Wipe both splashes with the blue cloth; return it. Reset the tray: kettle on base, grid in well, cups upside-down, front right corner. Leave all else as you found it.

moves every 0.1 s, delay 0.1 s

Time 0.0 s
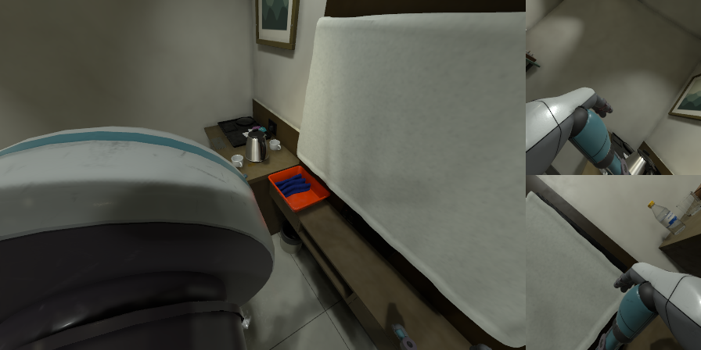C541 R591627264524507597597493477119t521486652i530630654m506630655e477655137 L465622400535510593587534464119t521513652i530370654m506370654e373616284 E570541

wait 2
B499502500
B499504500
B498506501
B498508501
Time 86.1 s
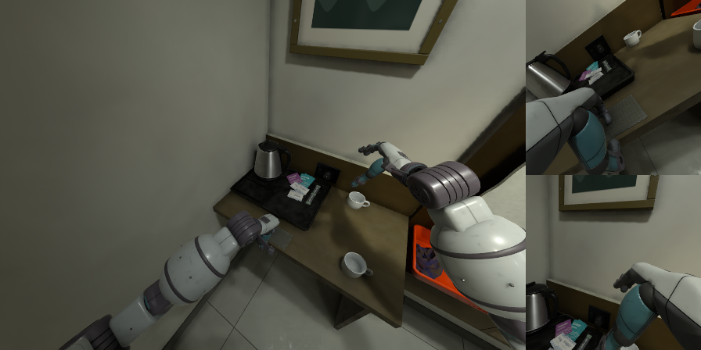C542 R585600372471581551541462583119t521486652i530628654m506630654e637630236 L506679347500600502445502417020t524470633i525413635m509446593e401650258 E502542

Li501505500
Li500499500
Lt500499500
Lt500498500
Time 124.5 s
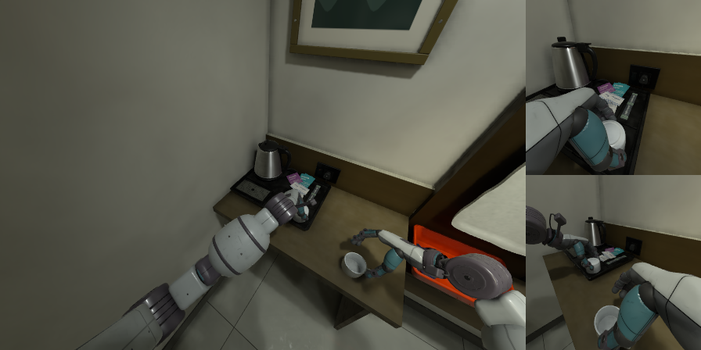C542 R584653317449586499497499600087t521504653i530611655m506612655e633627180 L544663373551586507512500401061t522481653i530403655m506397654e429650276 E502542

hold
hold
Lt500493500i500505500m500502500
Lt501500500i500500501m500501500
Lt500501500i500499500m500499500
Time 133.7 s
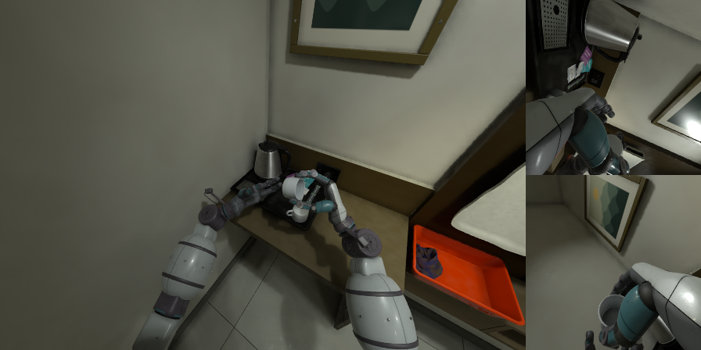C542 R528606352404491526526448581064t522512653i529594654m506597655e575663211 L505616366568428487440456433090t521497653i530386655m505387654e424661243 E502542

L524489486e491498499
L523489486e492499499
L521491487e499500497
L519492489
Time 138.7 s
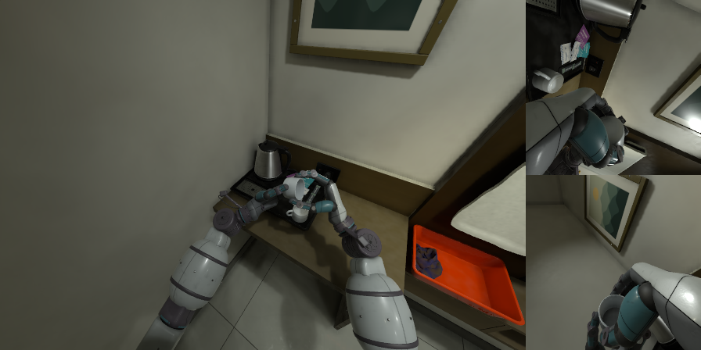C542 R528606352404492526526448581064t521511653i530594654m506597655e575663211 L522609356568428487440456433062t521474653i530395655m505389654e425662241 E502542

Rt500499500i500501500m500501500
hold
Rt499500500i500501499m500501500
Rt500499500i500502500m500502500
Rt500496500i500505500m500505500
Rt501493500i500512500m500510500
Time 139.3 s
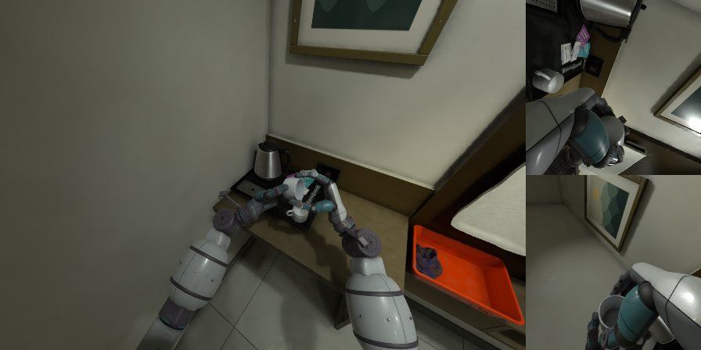C542 R528606352404491526526448581070t521508653i530597655m505599655e575663211 L522609356568428487440456433062t521474653i530395655m505390654e424662241 E502542

Rt501492500i500513500m500511500
Rt500496500i500510500
Rt500501500
Rt500503500
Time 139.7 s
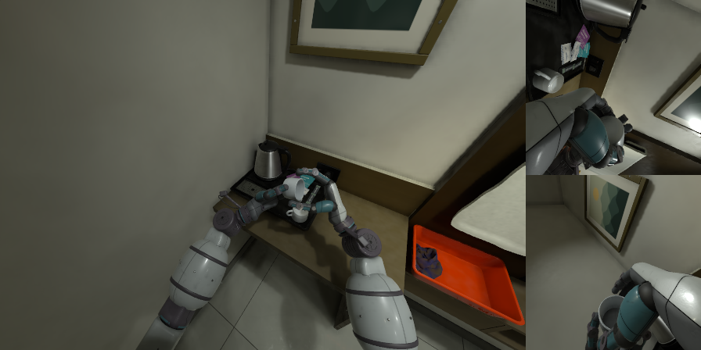C542 R528606352404491526526448581089t521501653i530611655m505611655e575663211 L522609356568428487440456433062t521475653i530395655m505390654e424662241 E502542

R507497496t500503500e513498496 L494502504501501500500
R521492488e526494489 L484508511502501501500
R536491485498503495500e544488481 L480511515509502502500
R546494487494507489500 L484510511519504502500
R547500493491511482500e573471477 L492506504526505501500e509495528
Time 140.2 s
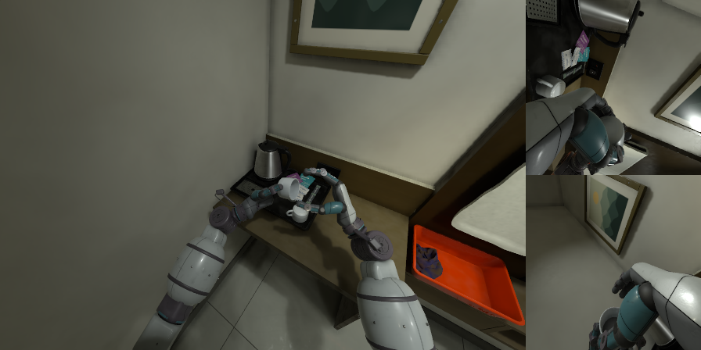C542 R536604349404494527526448581087t521504653i530611655m505611655e585661207 L517612359569430482440458432062t521475653i530395655m505390654e424661244 E502542

R543505499491512479500e567469482 L496502497528504498500e504494526
R537508504491513477500e556469489 L498500492528503497500e498493524
R534511506491513476500e539477494 L498501489527501496500e500494519
R534513507491514476500e517490498 L499501488528500496500e502495517
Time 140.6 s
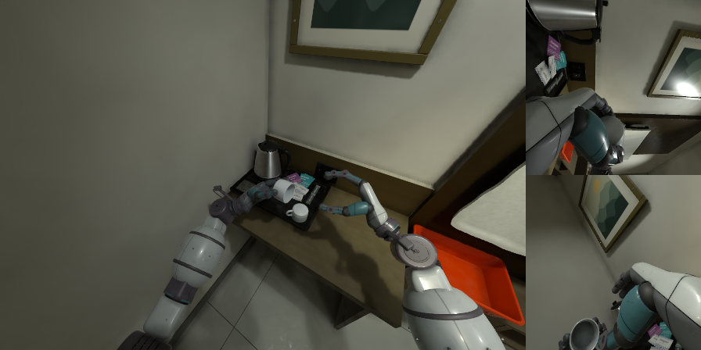C542 R553607349412524541525452584087t521504653i530611655m505611655e611649200 L514614357567441454436486425062t521475653i530395655m505390654e425659254 E502542

R536516508489515476500e494505504 L503505485529499497500e499494517
R539516510487518476500e482513512 L506508484531499499500e501495517
R538514511486521477500e478516521 L509514485532498502500e504495515
R535512511485522478500e479515529 L513520487533498505500e505496514
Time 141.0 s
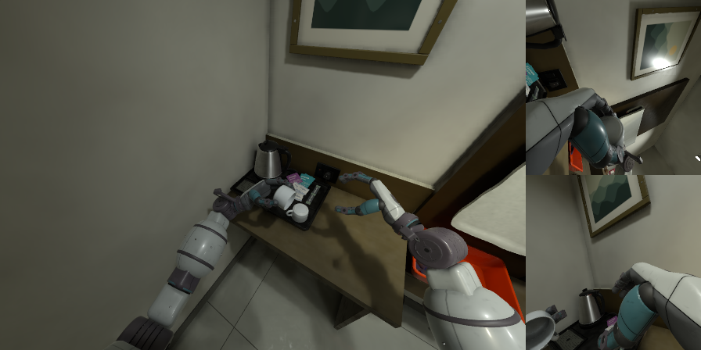C542 R568615353435557551527455585087t521504653i530611655m505611655e613648201 L515617351566462435437519425062t521475653i530395655m505390654e425657260 E502542

R530508509486520481500e485511532 L516524492531497511500
R524505507488516485500 L517526499529497516500
R514504504492510490500 L516527510526497521500e493488523
R505502502 L514525519523498524500e492484530
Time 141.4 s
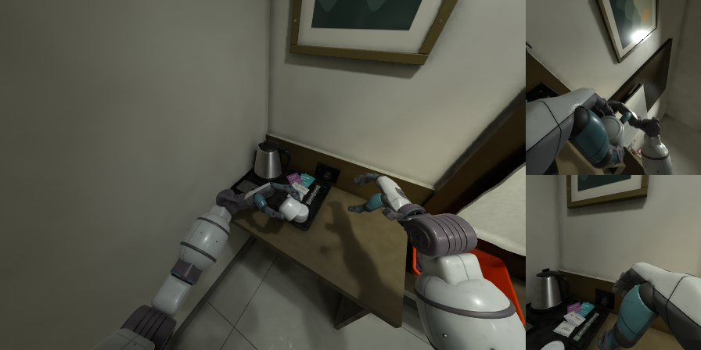C542 R583619357467579552540462583087t521504653i530611655m505611655e607652212 L521628347571501429435541436062t521475653i530395655m505390654e425654266 E502542

L511521530519498527500
L508517538516499530500
L504512546514500531500
L501509551514501531500
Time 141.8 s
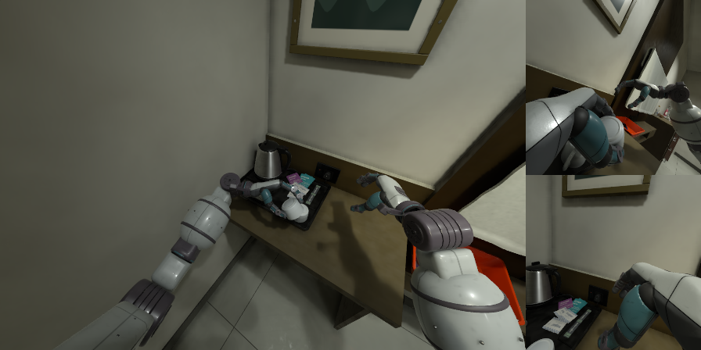C542 R584620357472582551541463583087t521504653i530611655m505611655e607653214 L526639358563544436422531445062t521475653i530395655m505390654e421646282 E502542

L499509551514502530500
L499511547515503528500
R500500500500500500500 L500518533514504522500
L502526518513504514500
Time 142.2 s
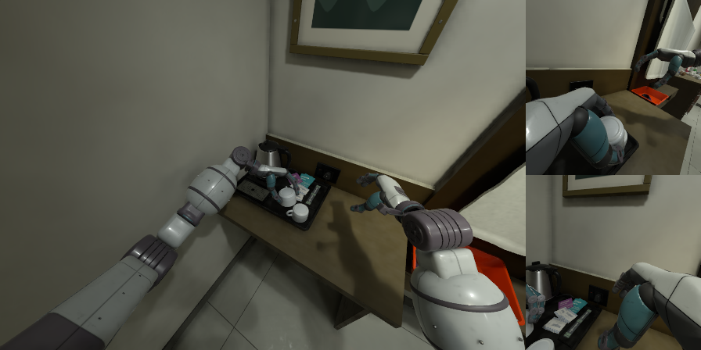C542 R584620357472582551541463583087t521504653i530611655m505611655e607653214 L524645378536576445413506451062t521475653i530395655m505390654e422628304 E502542

L502531506509503507500
L501529501505501503500
L500520500503500501500
hold
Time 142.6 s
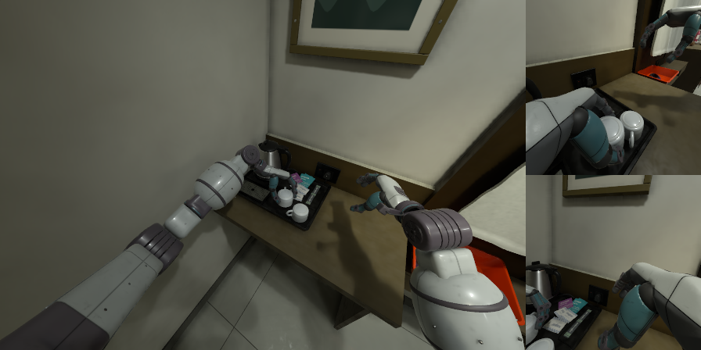C542 R584620357472582551541463583087t521504653i530611655m505611655e607653214 L524656384522586454410500455062t521475653i530395655m505390654e425625308 E502542

hold
L500498500500500500500
hold
L500500500
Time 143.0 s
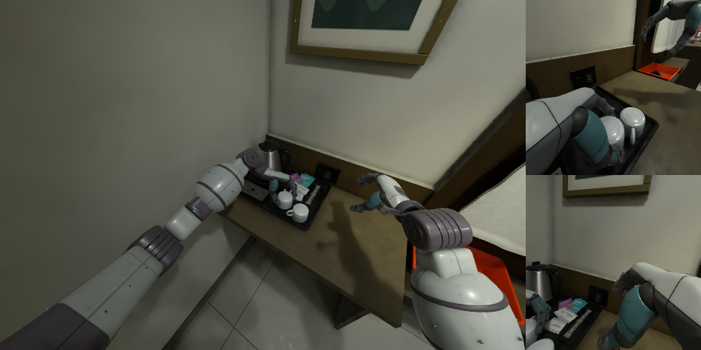C542 R584620357472582551541463583087t521504653i530611655m505611655e607653214 L524659384522587455410500455062t521475653i530395655m505390654e425626307 E502542

L500502499
L500504498501499500500
L499505497
L499505497
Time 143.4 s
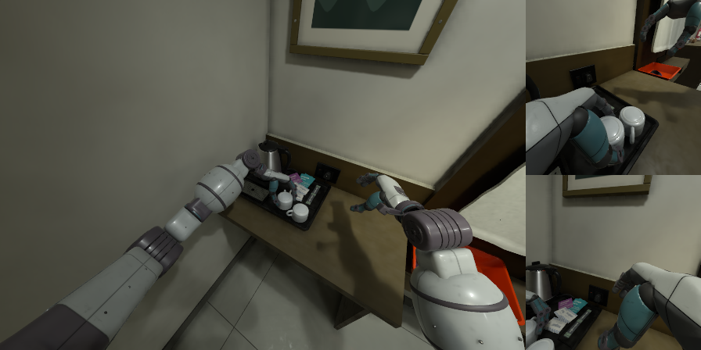C542 R584620357472582551541463583087t521504653i530611655m505611655e607653214 L524660383523587456411500455062t521475653i530395655m505390654e425626306 E502542

L499505497500499500500
L499505498
L499504498501499500500
L499504498
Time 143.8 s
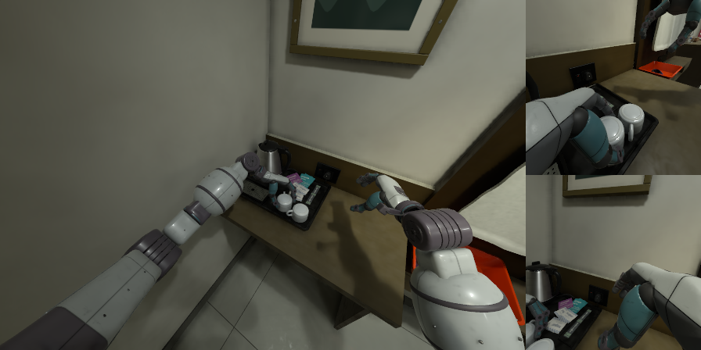C542 R584620357472582551541463583087t521504653i530611655m505611655e607653214 L524662382523587456411500454062t521475653i530395655m505390654e424628305 E502542

L499505498
L499505499
L500505500
L500505500
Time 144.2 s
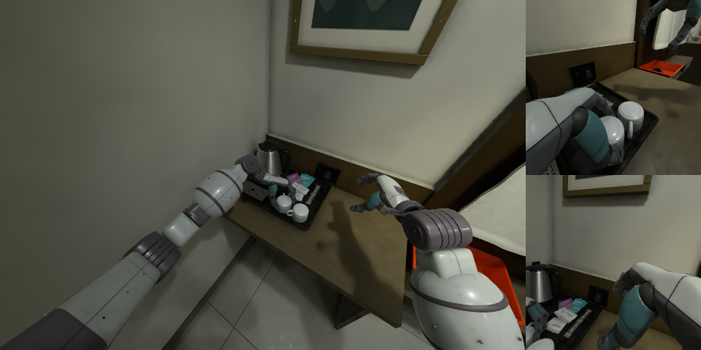C542 R584620357472582551541463583087t521504653i530611655m505611655e607653214 L524664382523587457411501454062t521475653i530395655m505390654e423629304 E502542

L500505500
L500505500
L500506499
L500500500
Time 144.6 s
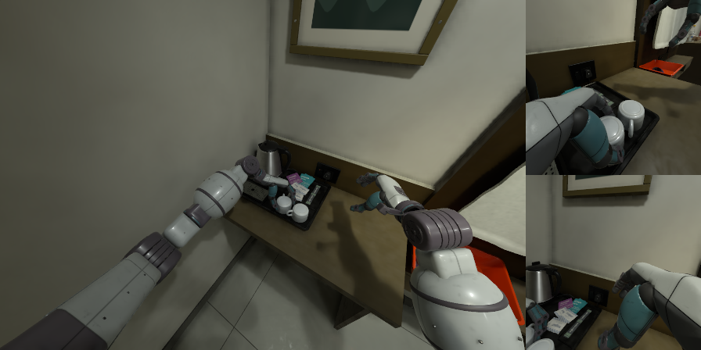C542 R584620357472582551541463583087t521504653i530611655m505611655e607653215 L524666382523587457411501454061t522475653i530395655m505390654e424629304 E502542

hold
Lt498489499i500506500m501506500
hold
hold
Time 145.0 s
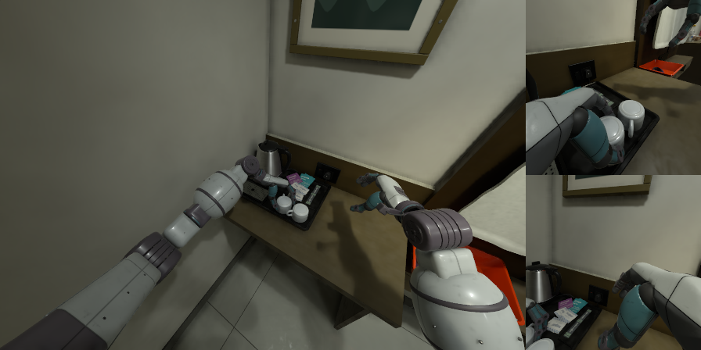C542 R584620357472582551541463583087t521504653i530611655m505611655e607653214 L524666382523587457411501454062t521475653i530395655m505390654e424629303 E502542

hold
Lt500492499i500505500m500505500
Lt500497500i500502500m500502500
L500500499t500501500i500499500m500499500
hold
Lt500501500i500499500m500499500
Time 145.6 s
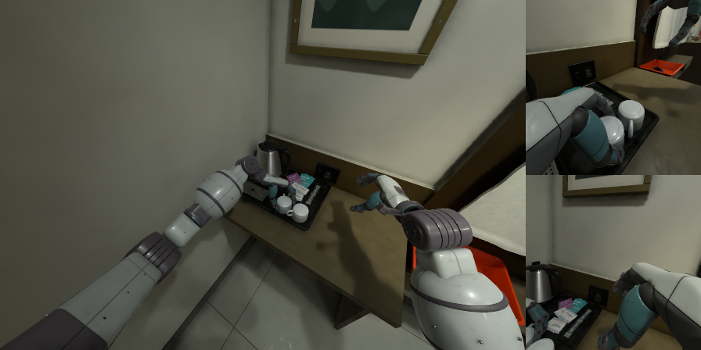C542 R584620357472582551541463583087t521504653i530611655m505611655e607653214 L524665382523587457411500454064t521476653i530394655m506388655e424629303 E502542

Lt500501500i500499500m500499500
Lt500503500i500497500m500497500
Lt500510500i500493500m500494500
Lt500515500i500493500m500494500
Lt500514500m500497500
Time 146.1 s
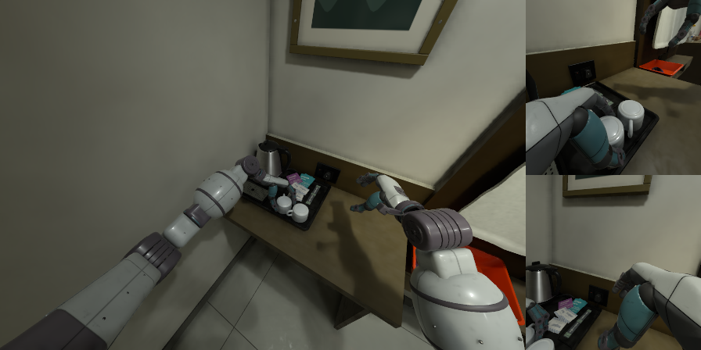C542 R584620357472582551541463583087t521504653i530611655m505611655e607653214 L524665382523587457411501454075t521482653i530389655m505383655e424629303 E502542

Li499500500
Lm500502500
Li500503500
Lm500503500
Lm500503500
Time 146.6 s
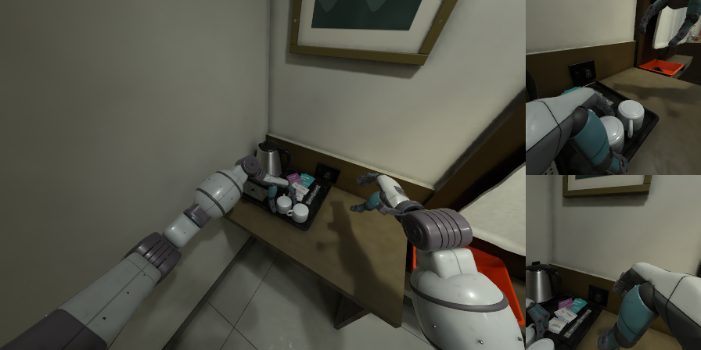C542 R584620357472582551541463583087t521504653i530611655m505611655e607653214 L524665382523587457411501454087t521493653i530389655m505384655e424629303 E502542

Lt501501500m500503500
Lm500503500
Lm500503500
Lm500503500
hold
L499499500
L499490502
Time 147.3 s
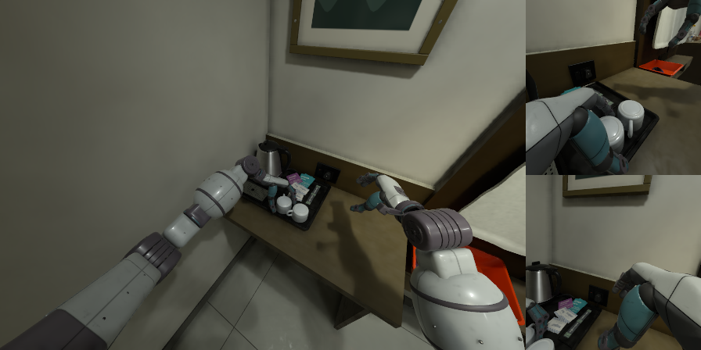C542 R584620357472582551541463583087t521504653i530611655m505611655e607653214 L524665382523587457411501454085t522494653i530389655m506388655e424629303 E502542

L498479504
L498468505
L498465505500499499500
L505463502501499496500
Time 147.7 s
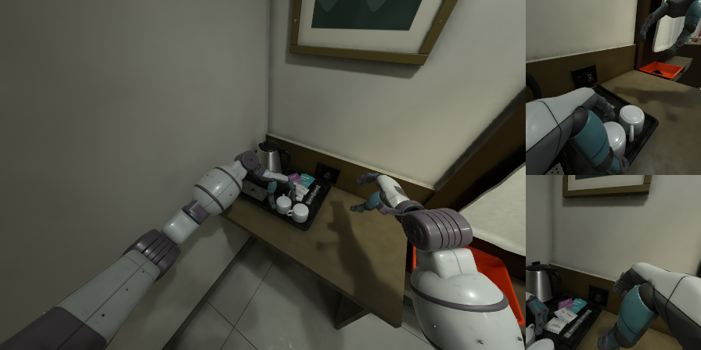C542 R584620357472582551541463583087t521504653i530611655m505611655e607653214 L523658383523587457411501453084t522494653i530389655m506389655e423627305 E502542

L516464496501498492500
L534474486503496484500
L545485477506493476500
L531483476510485472500
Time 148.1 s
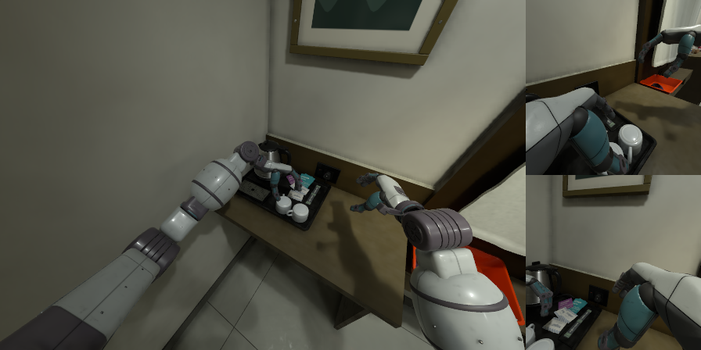C542 R584620357472582551541463583087t521504653i530611655m505611655e607653214 L530644382534585460414512451084t522494653i530389655m506389655e423628304 E502542

L505470480513476474500
L473464480514470482500
L454466474511468490500
L443470470505474498500e465521435
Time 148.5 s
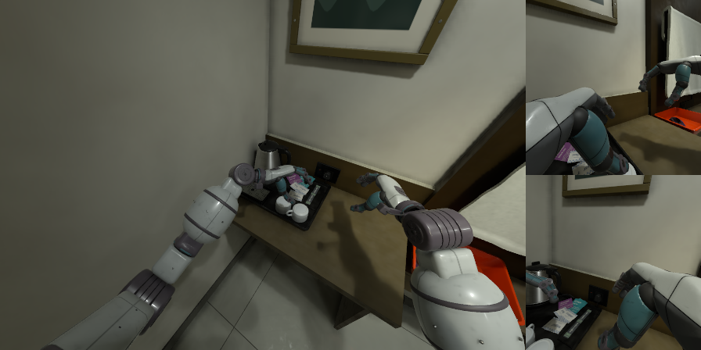C542 R584620357472582550541463583087t521504653i530611655m505611655e607653214 L536634374567573489439546435084t522494653i530389655m506389655e419646280 E502542

L441476469499482504500e468510452
L442482476496488508500
L446487482494492510500
L455491488495495509500
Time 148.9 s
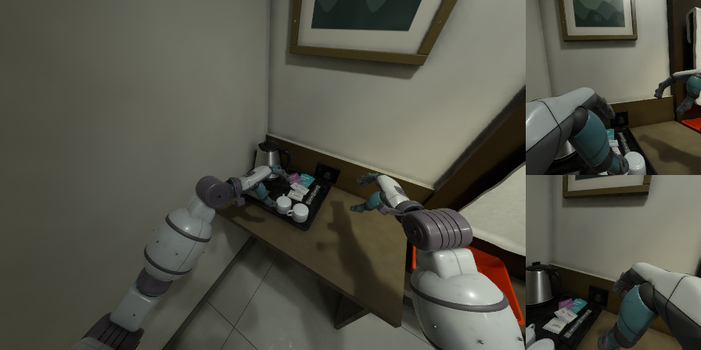C542 R584620357472582551541463583087t521504653i530611655m505611655e607653215 L513623364565575510459546422084t522494653i530389655m506389655e406651260 E502542

L467493491496497507500
L482497495
L494498498499500502500
hold
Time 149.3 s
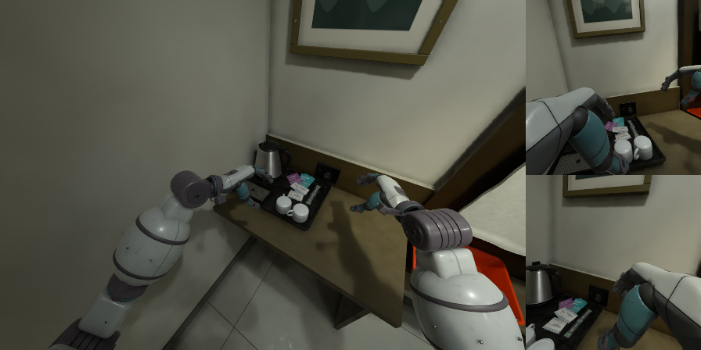C542 R584620357472582551541463583087t521504653i530611655m505611655e607653214 L499620360558581509459538417084t522494653i530389655m506389655e396647258 E502542

hold
hold
hold
L499500500
hold
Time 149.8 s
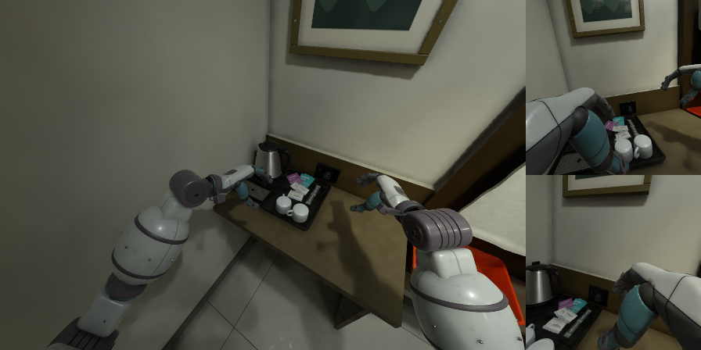C542 R584620357472582551541463583087t521504653i530611655m505611655e607653214 L499620360557582509459538417084t522494653i530389655m506389655e395647258 E502542

L499500501
hold
hold
hold
hold
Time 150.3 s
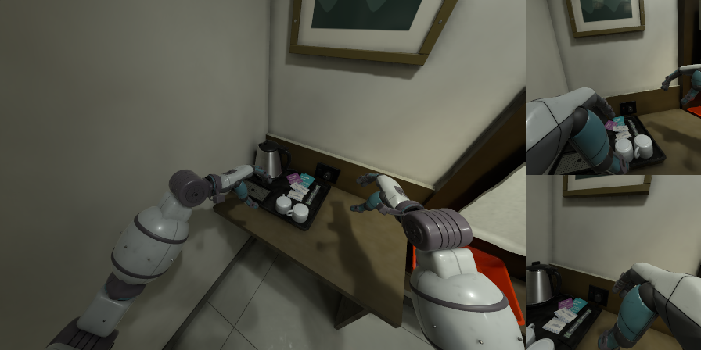C542 R584620357472582551541463583087t521504653i530611655m505611655e607653214 L498620360557582509459538417084t522494653i530389655m506389655e395647258 E502542

hold
hold
hold
hold
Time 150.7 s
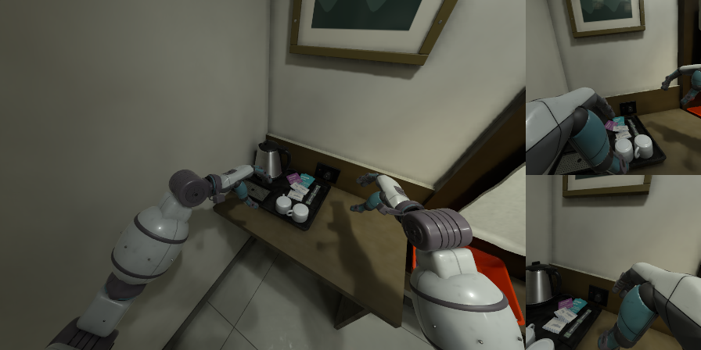C542 R584620357472582551541463583087t521504653i530611655m505611655e607653214 L498620360557582509459538417084t522494653i530389655m506389655e395647258 E502542

hold
hold
hold
hold
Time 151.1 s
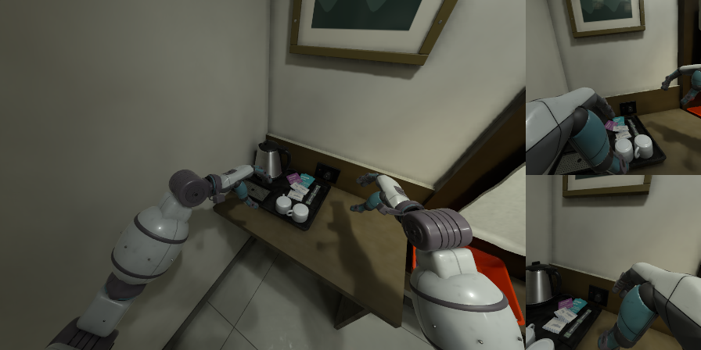C542 R584620357472582551541463583087t521504653i530611655m505611655e607653214 L498620360557582509459538417084t522494653i530389655m506389655e395647258 E502542

done
